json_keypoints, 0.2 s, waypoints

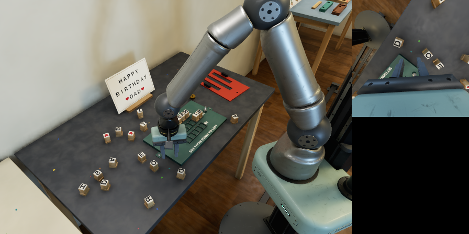R 404 -195 66, -1 0 -100, 97 -23 -1, 34. Base. Camera 594 367 786, -26 -69 -68, -93 36 0
{"arm": {"points": [405.2, -195.0, 185.8, 377.7, -188.6, 66.1, 430.2, -201.1, 65.6]}, "base": [0.0, 0.0, 0.000]}

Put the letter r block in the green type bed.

{"arm": {"points": [453.2, -150.0, 185.8, 426.4, -148.6, 65.8, 480.3, -150.3, 65.9]}, "base": [-0.4, -0.3, 0.000]}
